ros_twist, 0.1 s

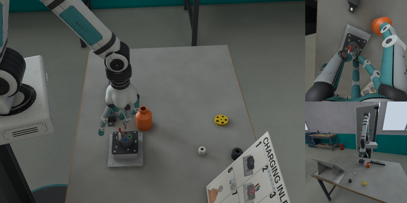R 387 -69 151, 0 1 -100, 70 -72 -1, 4, tips 0 -10 146, 89 -29 145, 7 8 146, -6 8 146, -90 -29 145. Base. Camera 262 -932 1035, 18 70 -69, 96 -28 -3

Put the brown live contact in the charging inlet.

twist: {linear: {x: 0.007, y: 0.006, z: -0.033}, angular: {x: 0.00, y: 0.00, z: 0.00}}
gripper: {position: 0.002}
thumb: {thumb_x: 0.000, thumb_y: 0.000, thumb_z: 0.000}
index: {index_x: 0.000, index_y: 0.000, index_z: 0.000}
middle: {middle_x: 0.000, middle_y: 0.000, middle_z: 0.000}
ring: {ring_x: 0.000, ring_y: 0.000, ring_z: 0.000}
little: {little_x: 0.000, little_y: 0.000, little_z: 0.000}
cmd_vel: {linear: {x: 0.000, y: 0.000}, angular: {z: 0.00}}
